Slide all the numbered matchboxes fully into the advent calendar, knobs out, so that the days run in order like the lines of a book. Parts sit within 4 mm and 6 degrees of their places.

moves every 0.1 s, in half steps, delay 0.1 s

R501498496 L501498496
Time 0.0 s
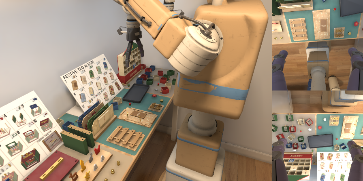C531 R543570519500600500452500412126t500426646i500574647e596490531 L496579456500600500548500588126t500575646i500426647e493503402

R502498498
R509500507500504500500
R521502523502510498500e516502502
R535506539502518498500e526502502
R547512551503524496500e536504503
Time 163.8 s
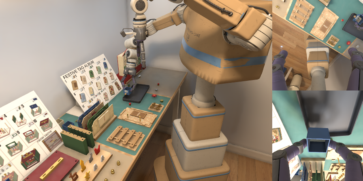C531 R483654524489593466594499466039t500472646i500528646e525564583 L503579455500600500486500599126t500575646i500426647e533502410

R566492589502420498500
R566490587502422498500
R568490587504424501500
R568494585504424503500
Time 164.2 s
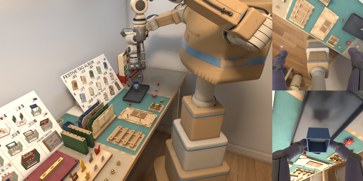C531 R497653543508594467598499521039t500472646i500528646e531558590 L503579456500600500486500599126t500575646i500426647e533502410

R569500583502426502500
R570508585502428500500
R568518585500426500500
R563526580498426498500
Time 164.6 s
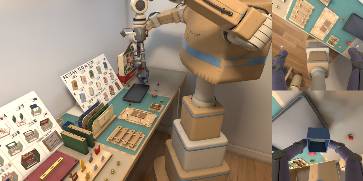C531 R511655561522594476574500568039t500472646i500528646e535555594 L503579455500600500486500599126t500575646i500426647e533502410

R551532566499436496500
R541536551501450496500e484510486
R524536526500472500500
R511534510t500505499i500492498
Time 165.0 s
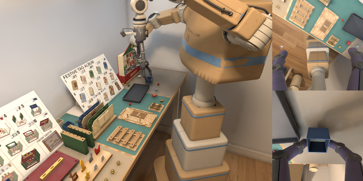C531 R519663572531594484545500589039t500472646i500528646e533557592 L503579455500600500486500599126t500575646i500426647e533502410

R504522501502498500500t500502500i500497500
Rt500499500i500501500
Rt500497500i500503500
Rt500495500i500505500
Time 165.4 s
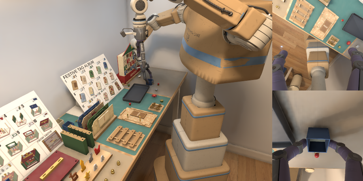C531 R519666573532594485544500590043t500471646i500530647e532559591 L503579455500600500486500599126t500575646i500426647e533502410

Rt500491500i500508500
Rt500493500i500506500
Rt500496500
Ri500501500
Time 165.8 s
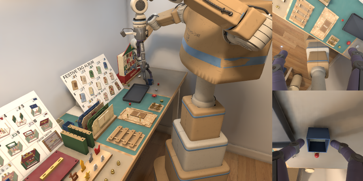C531 R519666573531594485544500590057t500463646i500536647e532559591 L503579455500600500486500599126t500575646i500426647e533502410

hold
R502492498
R496468501500502500500
R491444505500508500500
R498452502498538500500
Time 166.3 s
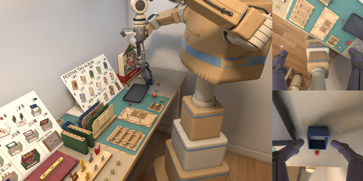C531 R518660573531594484547500588057t500463646i500536647e534556593 L503579455500600500486500599126t500575646i500426647e533502410

R508478499496570497500
R517492496495588495500
R519496495494592497500
R521498493496590497500
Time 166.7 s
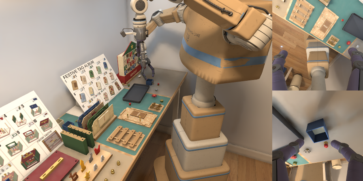C531 R520658573519593468586500550057t500463646i500536647e545553600 L503579456500600500486500599126t500575646i500426647e533502410

R524498491494590497500
R522498491494590501500
R522498491495590503500
R524498489495592503500
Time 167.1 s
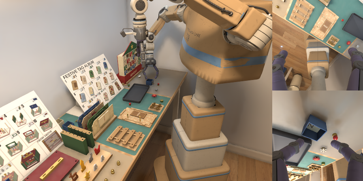C531 R523659571496592460599500488057t500463646i500536647e558547605 L503579455500600500486500599126t500575646i500426647e533502410

R524498487493592505500
R524498487493592505500
R524498487495590505500t500506500i500494500
R524498487495592505500t500512500i500488500
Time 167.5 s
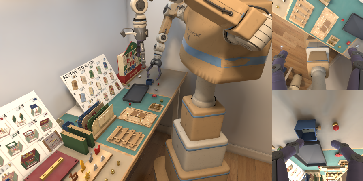C531 R527659569469590469572500430056t500464646i500536647e564543606 L503579455500600500486500599126t500575646i500426647e533502410

R524500485497590506500t500512500i500488500
R522500485499592506500t500512500i500488500
R520500487499592506500t500503499i500496499
R518500487499590506500t500506498i500491497e469584477
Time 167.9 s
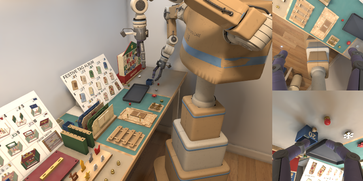C531 R530659567453588493515500401029t500478646i500523647e562551605 L503579455500600500486500599126t500575646i500426647e533503410

R518500487501588506500t500502500i500498500e469604465
R516498488503578507500t500505499i500494499e483608461
R520500491501562504500t500505499i500493499e506598460
R515502494502538502500t500501500i500499500e510564473
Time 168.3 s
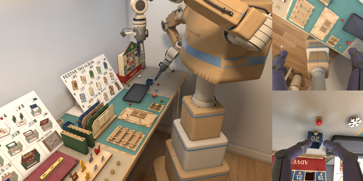C531 R533659566454587518461499408019t500482645i500517645e559570598 L503579455500600500486500599126t500575646i500426647e533502410

Rt500503500i500496499e506530487
Rt500497502i500504502
Rt500498501
hold
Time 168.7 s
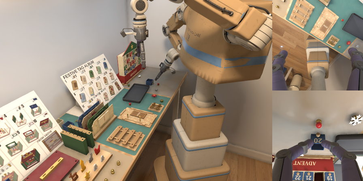C531 R533659566455586522455499411020t500481646i500517646e560574597 L503579455500600500486500599126t500575646i500426647e533502410

hold
R503496494
hold
hold
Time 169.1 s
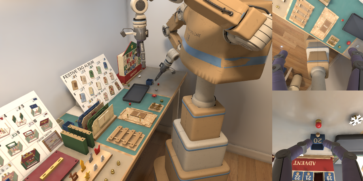C531 R533659566455586522456500410022t500481646i500519647e560574596 L503579455500600500486500599126t500575646i500426647e533502410

hold
R488524500
R475550506500500498500
R474550512
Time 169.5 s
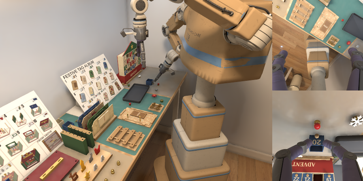C531 R529666567455586523455500410022t500481646i500519647e557573596 L503579455500600500486500599126t500575646i500426647e533502410

R486532512t500505500i500495500
R495514505
R502504500t500505500i500495500
Rt500505500i500494500
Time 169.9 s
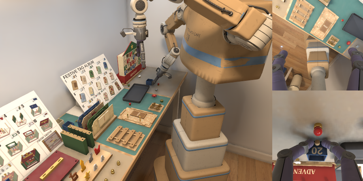C531 R528670568455587522455500411013t500485646i500515647e556572597 L503579455500600500486500599126t500575646i500426647e533502410

Rt500505500i500495500
R503498496t500505500i500494500
Rt500502499i500496498
Rt500505497i500491496
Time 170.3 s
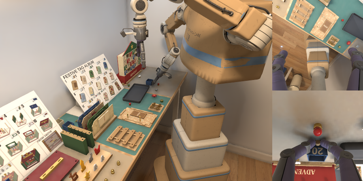C531 R528670568455587522455500411008t500488646i500512647e556571597 L503579455500600500486500599126t500575646i500426647e533502410

R502494498t500506497i500489495
R502464498t500506497i500490496
R498434500t500506498i500491497
R477420507501500504500t500505498i500493497
